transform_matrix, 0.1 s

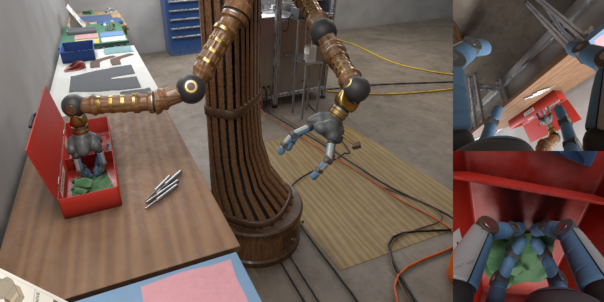R -350 -788 872, 1 0 -100, 98 21 0, 19, tips 0 -21 177, 17 0 176, 0 18 176, -18 0 176. L 406 -547 990, -44 -39 -81, 70 -72 -2, 160, tips 0 89 179, 90 0 179, 0 -90 179, -90 0 179. Base. Camera 643 -1505 1599, -41 76 -51, 89 46 -3
right matrix: -0.215 0.977 0.006 -0.350 0.977 0.215 -0.004 -0.788 -0.005 0.005 -1.000 0.872; gripper: 0.019; thumb: 0.000 -0.021 0.177; index: 0.017 0.000 0.176; middle: 0.000 0.018 0.176; ring: -0.018 0.000 0.176
left matrix: 0.571 0.695 -0.436 0.406 0.572 -0.719 -0.395 -0.547 -0.588 -0.024 -0.808 0.990; gripper: 0.160; thumb: 0.000 0.089 0.179; index: 0.090 0.000 0.179; middle: 0.000 -0.090 0.179; ring: -0.090 0.000 0.179
base: 0.000 0.000 0.000

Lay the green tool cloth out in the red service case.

right matrix: -0.215 0.977 0.006 -0.350 0.977 0.215 -0.004 -0.788 -0.005 0.005 -1.000 0.871; gripper: 0.018; thumb: 0.000 -0.020 0.177; index: 0.016 0.000 0.176; middle: 0.000 0.017 0.176; ring: -0.017 0.000 0.176
left matrix: 0.572 0.695 -0.436 0.406 0.572 -0.719 -0.395 -0.547 -0.588 -0.023 -0.808 0.990; gripper: 0.159; thumb: 0.000 0.090 0.179; index: 0.090 0.000 0.178; middle: 0.000 -0.089 0.178; ring: -0.090 0.000 0.178
